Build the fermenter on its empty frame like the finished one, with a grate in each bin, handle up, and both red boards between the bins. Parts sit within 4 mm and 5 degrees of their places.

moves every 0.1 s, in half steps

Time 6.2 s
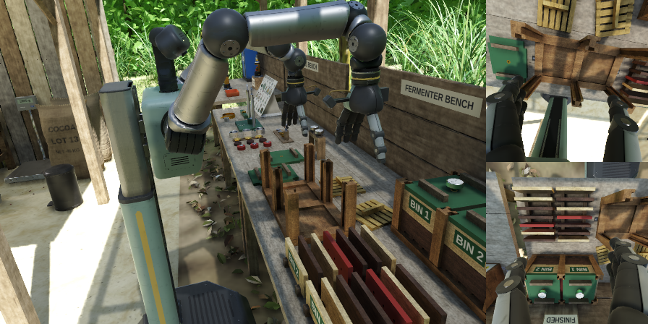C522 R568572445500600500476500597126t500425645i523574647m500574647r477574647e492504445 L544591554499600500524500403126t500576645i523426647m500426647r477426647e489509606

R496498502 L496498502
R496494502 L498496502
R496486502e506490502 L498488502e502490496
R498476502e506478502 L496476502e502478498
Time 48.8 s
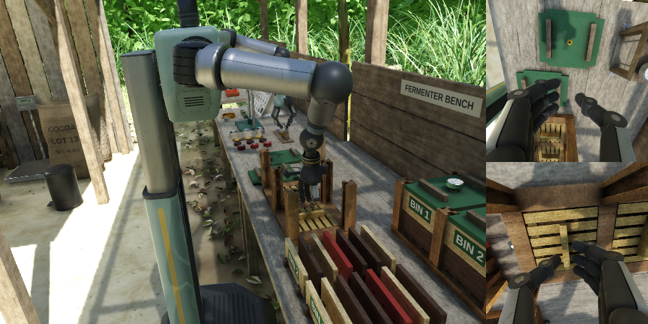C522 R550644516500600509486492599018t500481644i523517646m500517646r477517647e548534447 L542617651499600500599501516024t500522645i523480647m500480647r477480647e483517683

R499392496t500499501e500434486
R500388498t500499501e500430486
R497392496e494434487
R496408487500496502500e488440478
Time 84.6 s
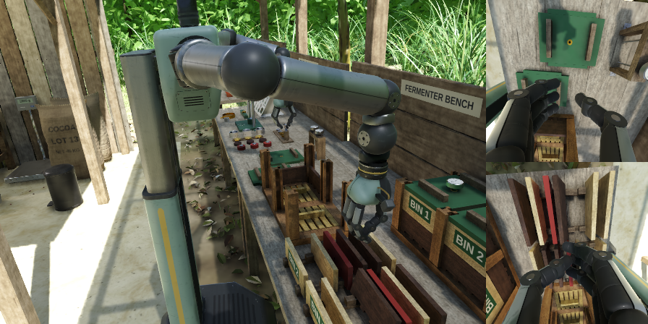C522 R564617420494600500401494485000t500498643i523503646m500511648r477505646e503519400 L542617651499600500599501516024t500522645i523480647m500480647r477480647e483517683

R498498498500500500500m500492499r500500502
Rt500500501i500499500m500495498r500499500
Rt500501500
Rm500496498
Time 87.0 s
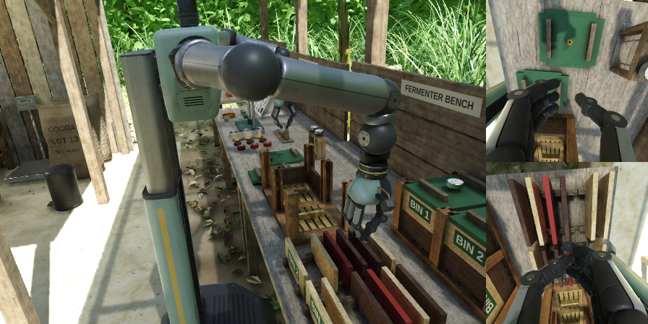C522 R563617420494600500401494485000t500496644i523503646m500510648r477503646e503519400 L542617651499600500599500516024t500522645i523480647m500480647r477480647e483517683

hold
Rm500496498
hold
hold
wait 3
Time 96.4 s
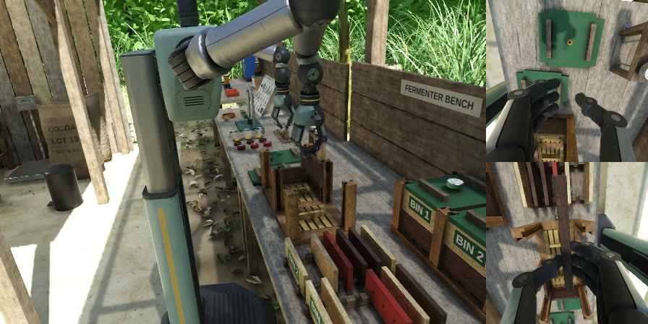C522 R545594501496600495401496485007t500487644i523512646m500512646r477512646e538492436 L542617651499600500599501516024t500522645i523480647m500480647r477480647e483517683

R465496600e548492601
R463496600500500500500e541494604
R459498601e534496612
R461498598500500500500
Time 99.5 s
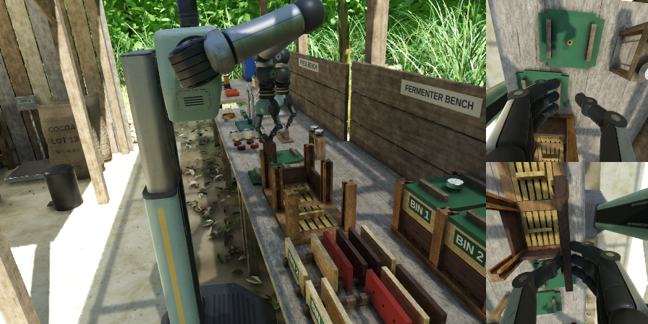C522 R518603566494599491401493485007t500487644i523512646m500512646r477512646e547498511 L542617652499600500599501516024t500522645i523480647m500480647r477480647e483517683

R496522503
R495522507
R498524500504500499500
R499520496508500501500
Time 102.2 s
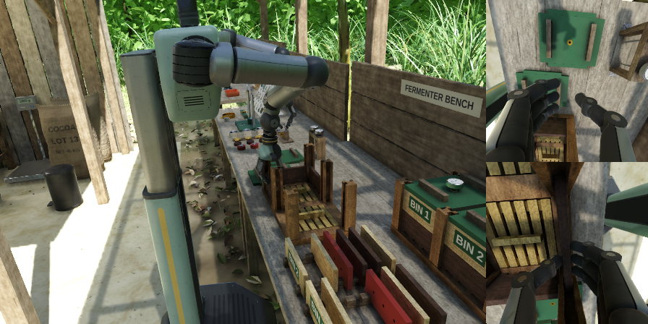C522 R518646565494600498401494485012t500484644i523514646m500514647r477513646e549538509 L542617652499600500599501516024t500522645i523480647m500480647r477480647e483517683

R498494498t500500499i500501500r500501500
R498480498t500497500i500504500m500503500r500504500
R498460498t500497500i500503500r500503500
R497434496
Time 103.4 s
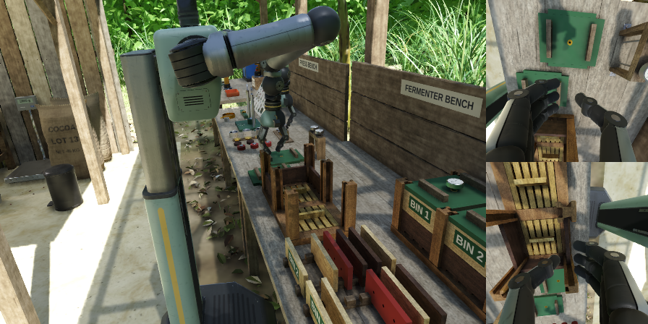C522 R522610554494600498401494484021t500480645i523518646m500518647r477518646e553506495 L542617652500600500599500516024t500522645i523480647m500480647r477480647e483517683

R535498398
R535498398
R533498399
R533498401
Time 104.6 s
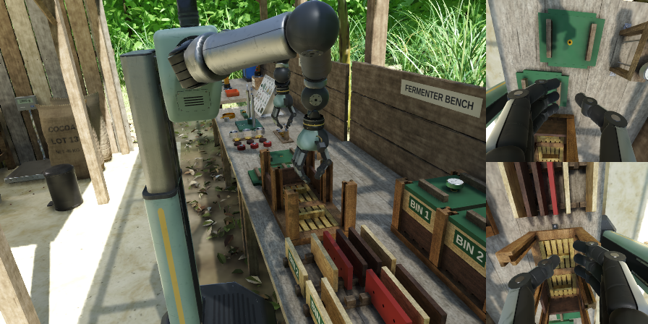C522 R546609485495600499401495485021t500480645i523518646m500518647r477518646e534505425 L542617651499600500599501516024t500522645i523480647m500480647r477480647e483518683

R534512403e444514437
R531532409e457522455
R526556420e469536465
R521576435e481554475
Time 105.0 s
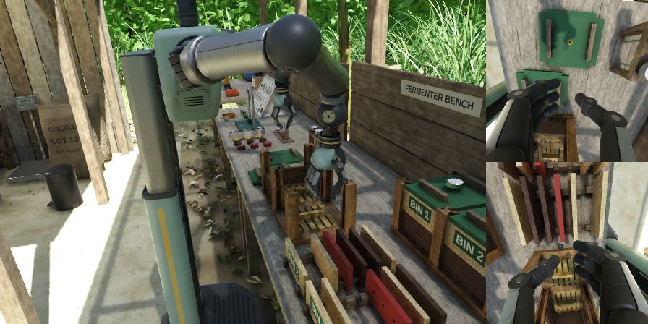C522 R552616468495600499401495485021t500480645i523518646m500518647r477518646e524510414 L542617651500600500599500516024t500522645i523480647m500480647r477480647e483518683

R517586446e489564484
R515586457e494564489
R512578465e495554497 Le504504499
R506560475 Le508494497
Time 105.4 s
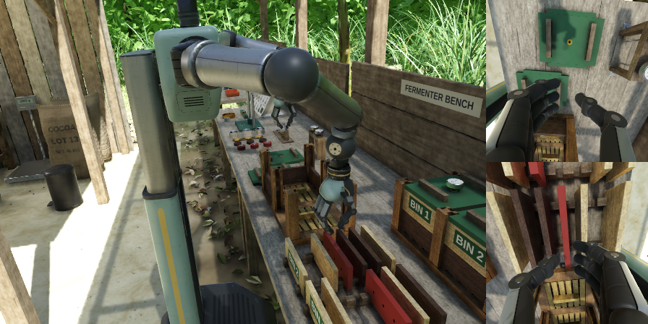C522 R556636457494600499401494485021t500480645i523518646m500518647r477518646e522523411 L542617651499600500599501516024t500522645i523480647m500480647r477480647e483518683

R502536487
R499518496
R498506498
R498500500
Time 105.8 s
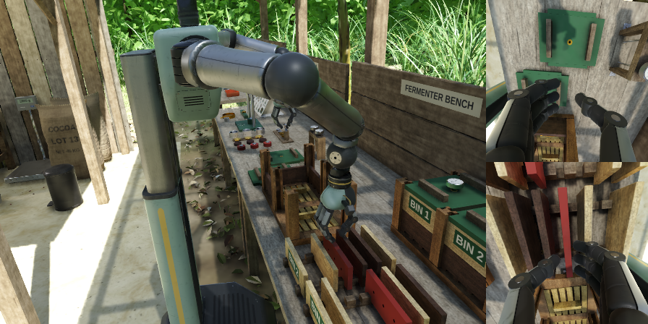C522 R556640456495600498401495485021t500480645i523518646m500518647r477518646e522525411 L542617651500600500599500516024t500522645i523480647m500480647r477480647e483517683

R498500500
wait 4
R498498500
R498498502
hold
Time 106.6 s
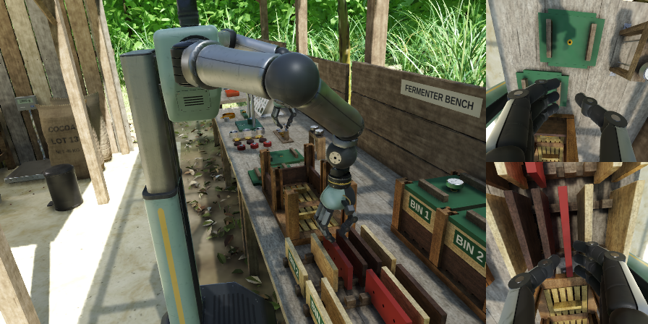C522 R557640457495600498401495485021t500480645i523518646m500518647r477518646e522526412 L542617651499600500599500516024t500522645i523480647m500480647r477480647e483517683

hold
hold
R496510501502500500500
R494522501
R494526501502500500500
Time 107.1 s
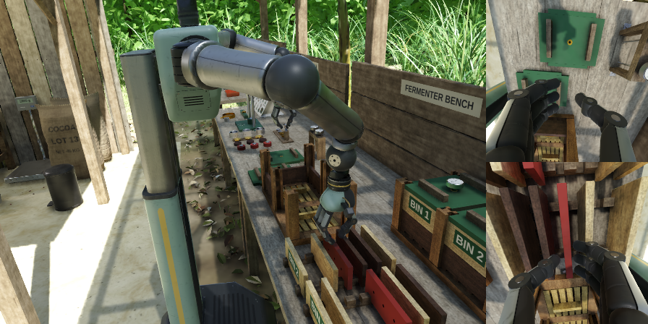C522 R556643457495600499401495485021t500480645i523518646m500518647r477518646e522527412 L542617651499600500599500516024t500522645i523480647m500480647r477480647e483517683

R494526503
R496524501502500500500
R498518500t500503500i500499500m500498500r500499500
R498512500t500506500i500495500m500495500r500496500
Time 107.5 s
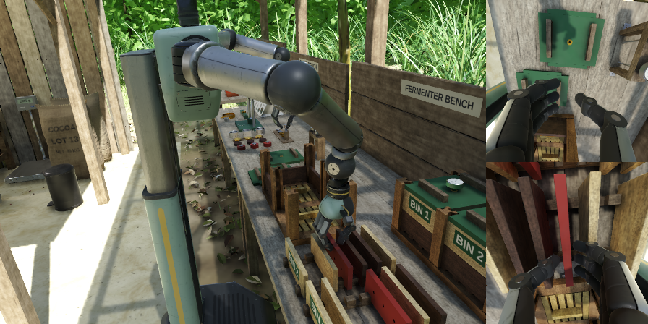C522 R556648457495600500401495485020t500480645i523518646m500518647r477518646e523529413 L542617651499600500599500516024t500522645i523480647m500480647r477480647e483517683

Rm500495500
R498502498t500506500i500495500m500494500r500496500
Rt500506500i500495500m500494500r500496500
Rt500501499i500499500m500499499r500496500
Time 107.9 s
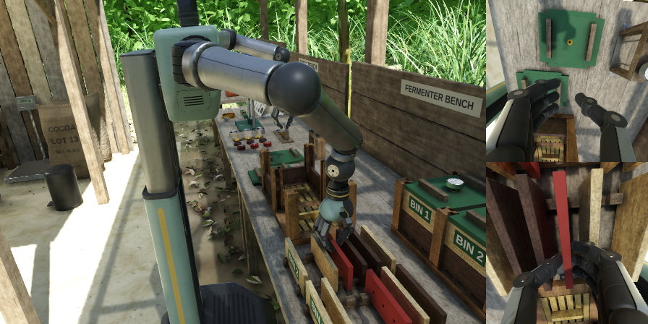C522 R556649457495600500401495485010t500485646i523514647m500513648r477514647e523530413 L542617651499600500599500516024t500522645i523480647m500480647r477480647e483517683

Rt500502499m500498499r500501500
Rt500514494i500494498m500492497r500495498
Rt500525487i500487495m500486495r500489495
Rt500532481i500483492m500481492r500484493
Ri500483492r500484493
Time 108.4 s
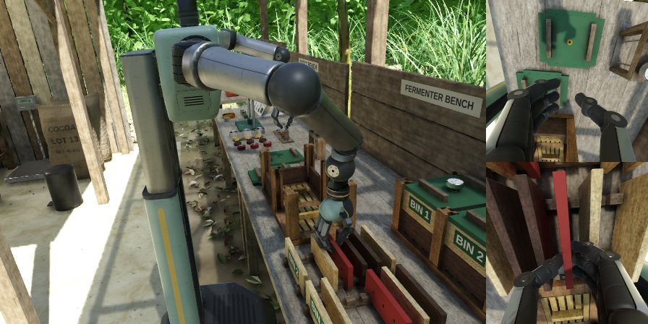C522 R556649457495600500401495485008t500487645i523513647m500513647r477513646e523530413 L542617651499600500599501516024t500522645i523480647m500480647r477480647e483517683

hold
hold
R498478500
R498456500
R498430500
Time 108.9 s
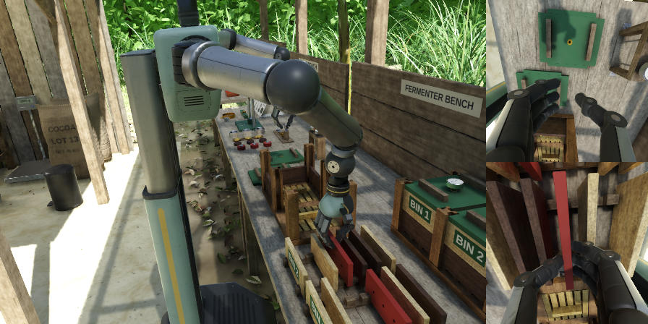C522 R556646457495600500401495485007t500488644i523513646m500513647r477513646e522528412 L542617651499600500599501516024t500522645i523480647m500480647r477480647e483517683

R499410504
R499396508e485456486
R496394513500504500500e491454494 Le506496497
R497392519500512500500
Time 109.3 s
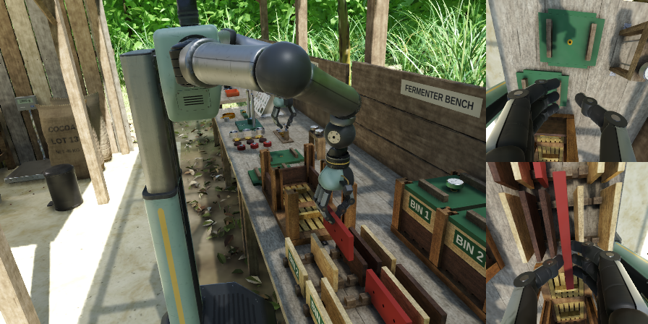C522 R556624459496600501401496486007t500488644i523513646m500513647r477513646e517519408 L542617651499600500599500516024t500522645i523480647m500480647r477480647e483517683

R496394525498518502500
R498398535498520502500t500529483r500484493e513446514
R497410543498522502500e520434523
R496436547498528502500e525444528
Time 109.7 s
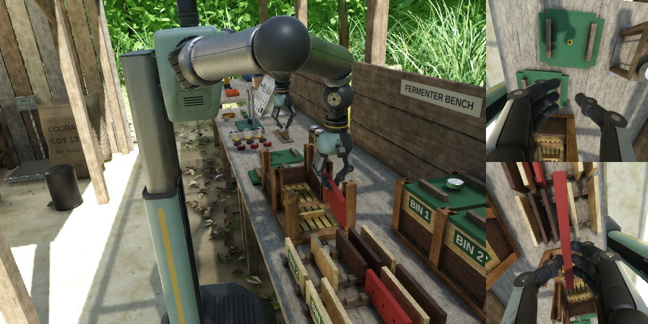C522 R555602467495600501400495501007t500488644i523513646m500513647r477513646e518508410 L542617651499600500599501516024t500522645i523480647m500480647r477480647e483517683

R495462554498532502500e535462536
R494482560498534502500e542478539
R495490564498536502500e545476547
R493496566500538502500e541472550
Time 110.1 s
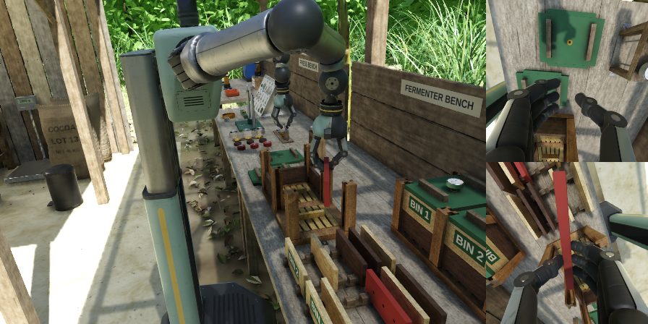C522 R555597479494600501404494526007t500488644i523513646m500513647r477513646e526501418 L542617651499600500599500516024t500522645i523480647m500480647r477480647e483517683

R493498566500538500500e540476552
R493498566498536500500e541488550
R493498566498536502500
R493498566500538502500
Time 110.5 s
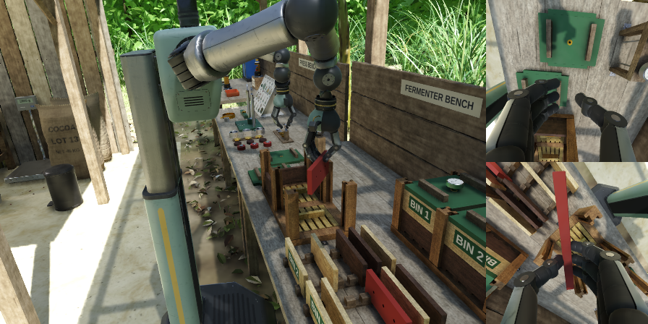C522 R554597492493600502413494549007t500488644i523513646m500513647r477513646e535498429 L542617651500600500599500516024t500522645i523480647m500480647r477480647e483517683

R495498566500538500500
R495496566498536500500
R493496566498536500500
R493498566500536500500
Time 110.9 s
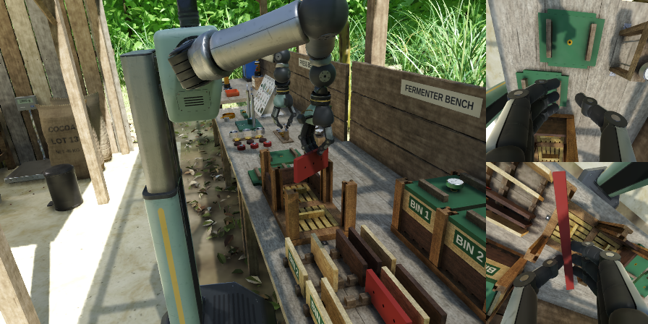C522 R553596509493600502432494573007t500488644i523513646m500513647r477513646e543498441 L542617651499600500599501516024t500522645i523480647m500480647r477480647e483517683

R495498564500538502500e526500556
R495498564498538502500
R493496566498536500500
R492498568500536500500
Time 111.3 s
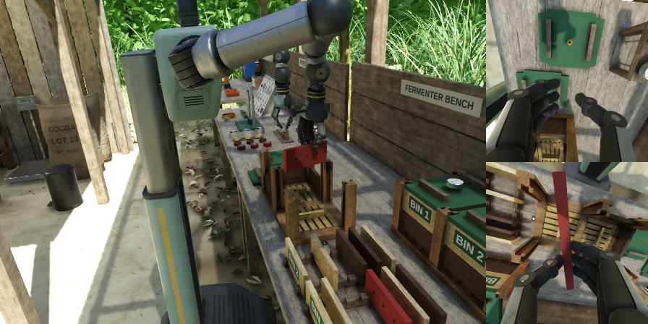C522 R553596522493600503452494588007t500488644i523513646m500513647r477513646e549499454 L542617651500600500599500516024t500522645i523480647m500480647r477480647e483517683

R494498568500536500500
R495502562500534502500
R495506552500530502500
R496508533500522500500
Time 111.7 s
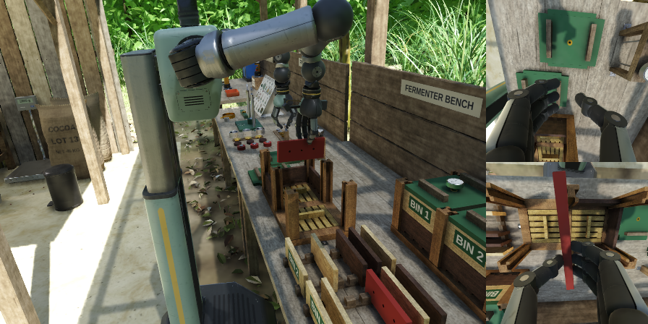C522 R552597538492600505479494598007t500488644i523513646m500513647r477513646e552502466 L542617652499600500599501516024t500522645i523480647m500480647r477480647e483517683

R497508515500512500500
R496506503500506500500
R498502498
hold
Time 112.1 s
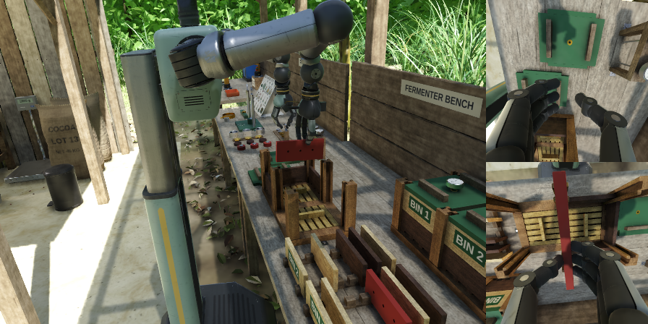C522 R552599540493600505486494599007t500488644i523513646m500513647r477513646e553503468 L542617651499600500599500516024t500522645i523480647m500480647r477480647e483517683

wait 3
Rt500528484i500482492m500481491
R497498496
hold
R497498496
hold
hold
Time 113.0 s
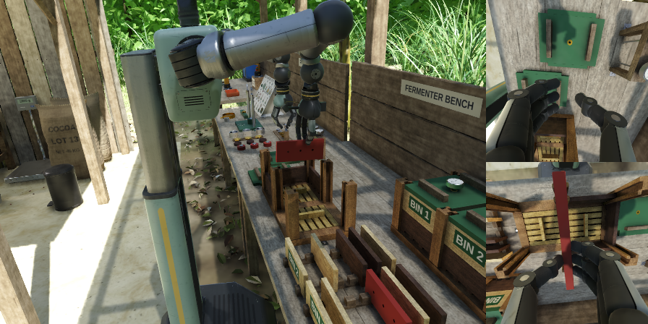C522 R552599540493600505485494599007t500487644i523513646m500513647r477513646e553503468 L542617651499600500599501516024t500522645i523480647m500480647r477480647e483517683

R504502497504502499500
R509508496506502501500e498504490
R506512497
R502512498
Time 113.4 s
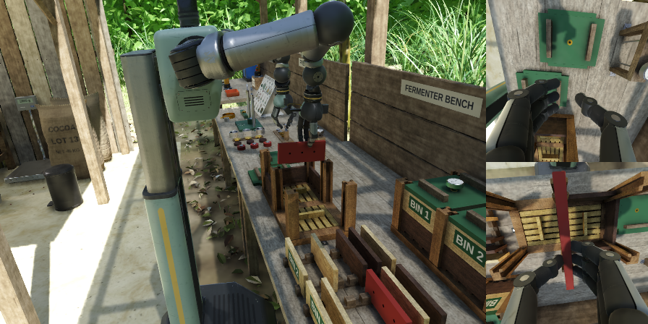C522 R553601540492599507486492599007t500487644i523513646m500513647r477513646e553504466 L542617651499600500599501516024t500522645i523480647m500480647r477480647e483517683

R498514498
R498518498
R502520500
R508522499
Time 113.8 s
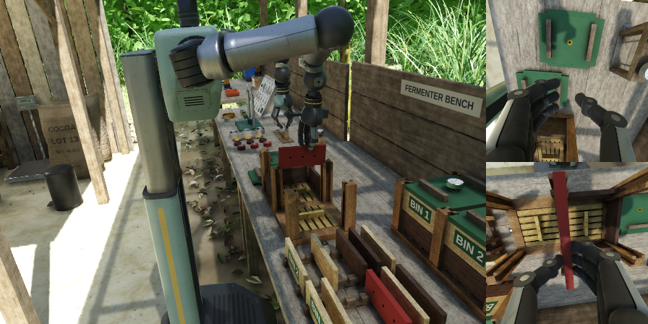C522 R554605541492599507486492599007t500487644i523513646m500513647r477513646e554507467 L542617652499600500599500516024t500522645i523480647m500480647r477480647e483517683

R502524498501500496500
R493522497503500491500
R495510497
hold
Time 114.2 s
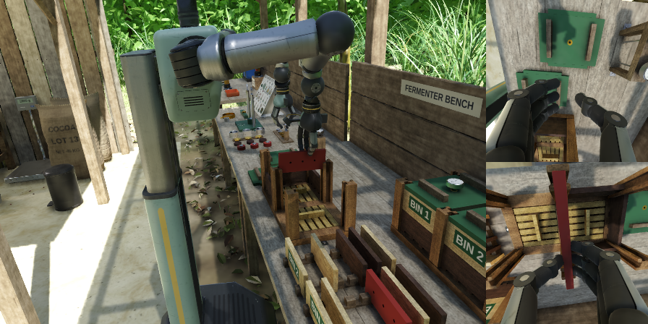C522 R553609540496600508486491599007t500487644i523513646m500513647r477513646e554510467 L542617651500600500599500516024t500522645i523480647m500480647r477480647e483517683

R500498498
hold
R500502498
R496518499501500496500
R491538497501500492500
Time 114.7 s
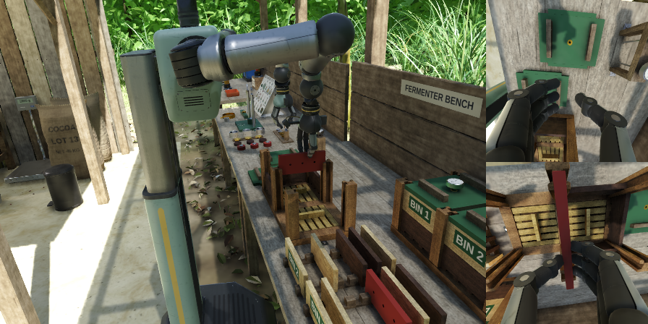C522 R553612540497600508486491599007t500487644i523513646m500513647r477513646e554511467 L542617651499600500599500516024t500522645i523480647m500480647r477480647e483517683

R493566497
R496586499502500498500e505552517
R496598499
R497598496
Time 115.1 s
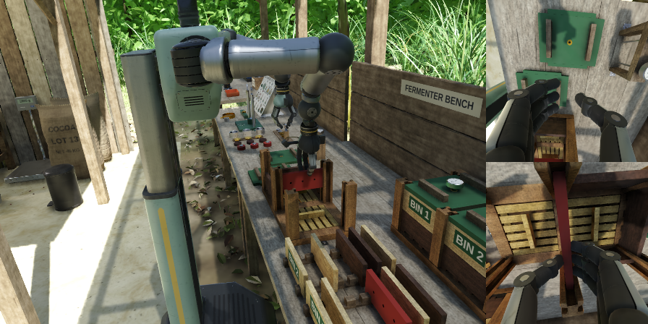C522 R553632540499600509486491599007t500487644i523513646m500513647r477513646e555522470 L542617652499600500599500516024t500522645i523480647m500480647r477480647e483517683

R495584497
R496562499
R498540498
R498522498
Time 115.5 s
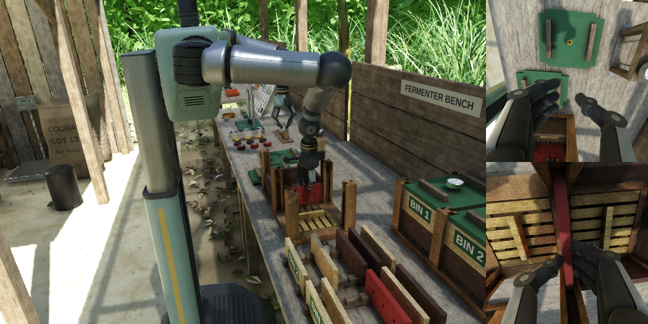C522 R553644540499600509486491599007t500487644i523513646m500513647r477513646e555532472 L542617651499600500599500516024t500522645i523480647m500480647r477480647e483517683

R498508498
R498502498
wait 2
Rt500515493i500491496m500490496r500491496
R498496498t500501500i500499500m500499500r500499500
Rt500499500i500501500m500501500r500501500
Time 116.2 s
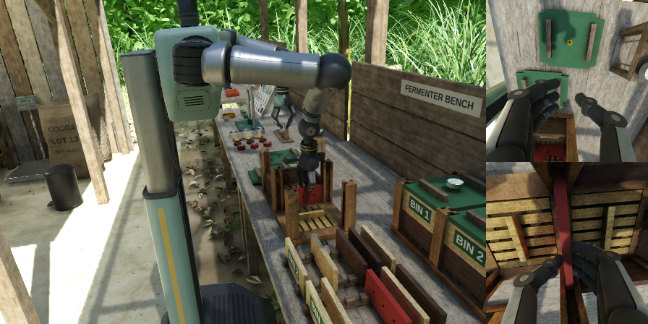C522 R552645540499600509486491599009t500486645i523513646m500513647r477513646e555533472 L542617651499600500599501516024t500522645i523480647m500480647r477480647e483517683

hold
Rt500500499i500501500m500501500r500501500
R500496498r500501500
R500480498t500496499i500504499m500505499r500505499e502482502
R497458496t500494500i500504500r500505500
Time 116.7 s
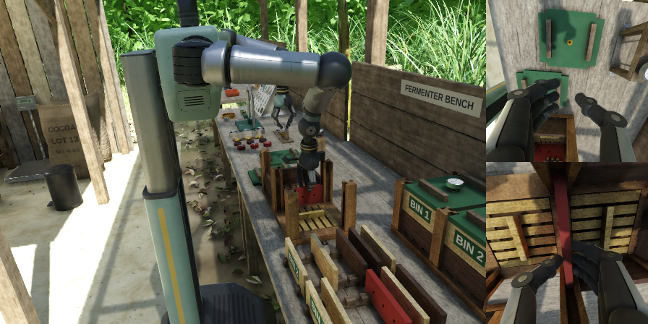C522 R553644540499600509486491599013t500485645i523515647m500515647r477515646e555532472 L542617651499600500599501516024t500522645i523480647m500480647r477480647e483517683

R497432496m500503500r500504500
R498412498t500497500r500501500
R500398498t500499500r500499500
R499396496e496430491
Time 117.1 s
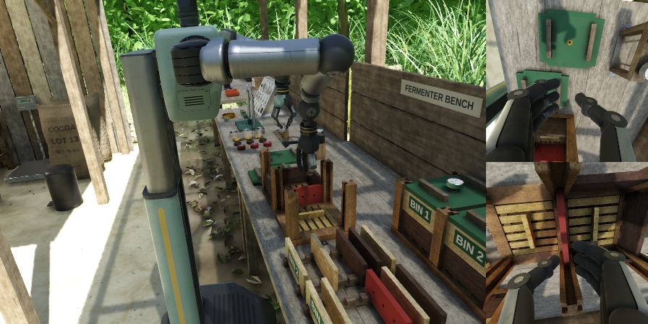C522 R552626540500600509486491599021t500480645i523518647m500519647r477519646e555520469 L542617651499600500599501516024t500522645i523480647m500480647r477480647e483517683

R501410486498496500500
R501430473498492500500r500500501
R503458459500480500500
R507476450500470500500
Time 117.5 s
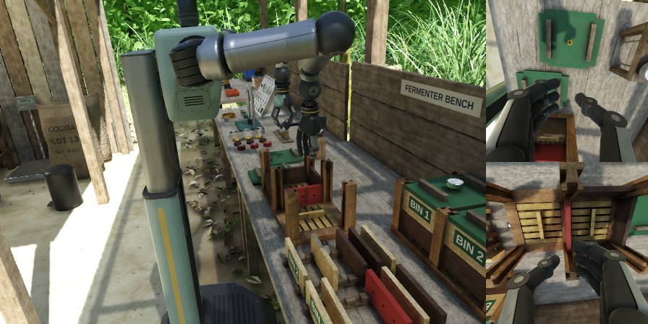C522 R553611537499600508481492598021t500480645i523518647m500519647r477519646e553509462 L542617652499600500599501516024t500522645i523480647m500480647r477480647e483517683

R510490441500466500500
R509498435498464500500
R509500433498462500500e483486450
R510498433500464500500e479486453
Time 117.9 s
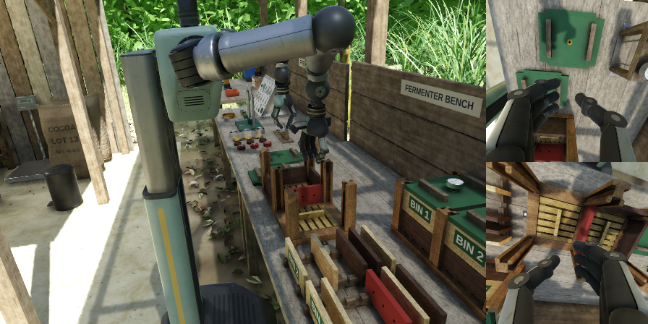C522 R555609522497600507453492588021t500480645i523518647m500519647r477519647e549506451 L542617651499600500599501516024t500522645i523480647m500480647r477480647e483517683

R509498433500464500500
R508500432500464500500
R510500431500464498500
R510500431498462498500
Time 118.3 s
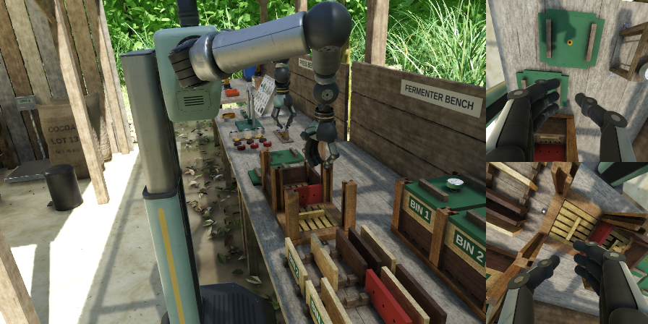C522 R557609509496600507433492574021t500480645i523518647m500519647r477519647e544505439 L542617651499600500599501516024t500522645i523480647m500480647r477480647e483517683

R510498433498462500500
R510498433498464500500e475490464
R509498433500464498500e474492466
R508498432500464498500e471492464
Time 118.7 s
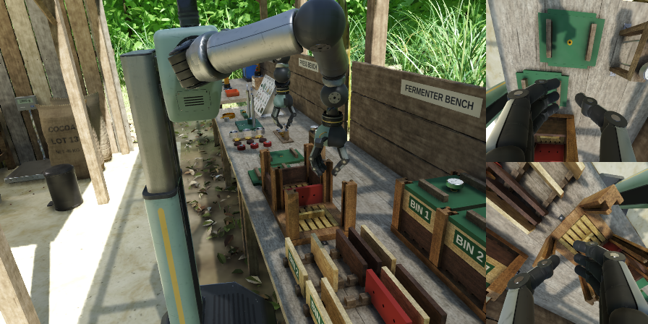C522 R560609495495600505415493553021t500480645i523518647m500519647r477519647e538503430 L542617651499600500599501516024t500522645i523480647m500480647r477480647e483517683

R508500432500464500500
R510500433500464500500
R511504435498462498500e476516466
R509512437498462498500e478526467
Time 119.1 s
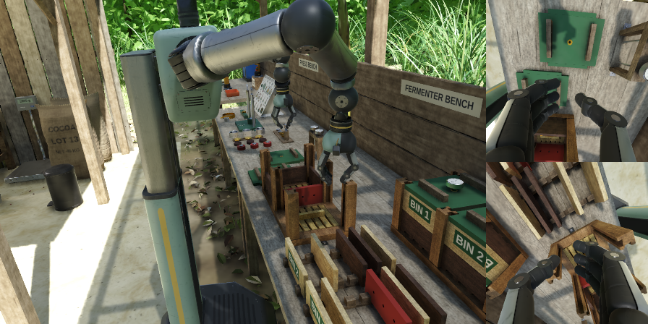C522 R562610479495600503403494524021t500480645i523518647m500519647r477519647e531504422 L542617651500600500599500516024t500522645i523480647m500480647r477480647e483517683

R507530438498466500500e484522476
R508548440500468500500e486532478
R507570448500474500500e493556483
R506588454500480498500e498566490
